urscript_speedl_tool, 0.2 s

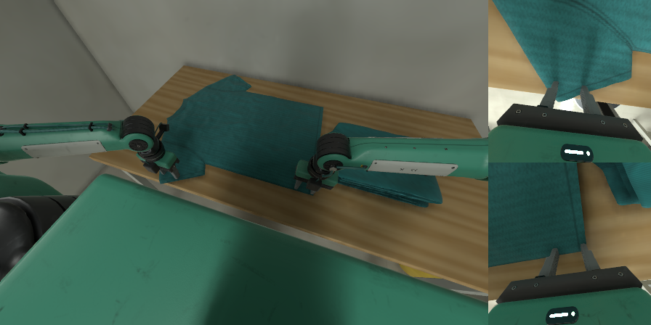R 212 523 231, 0 100 0, 94 0 -33, 45. L -271 521 289, 0 100 0, 94 0 -34, 45. Base. Head 18 57. Camera 542, 0 84 54, 100 0 0

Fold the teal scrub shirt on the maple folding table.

speedl(in_tool([0.000, -0.002, 0.006, 0.00, 0.00, 0.00]), a=5) # right
rq_move(151) # right
speedl(in_tool([0.000, -0.003, 0.008, 0.00, 0.00, 0.00]), a=5) # left
rq_move(151) # left
set_base([0.000, 0.000, 0.00])
set_head([0.00, 0.00])
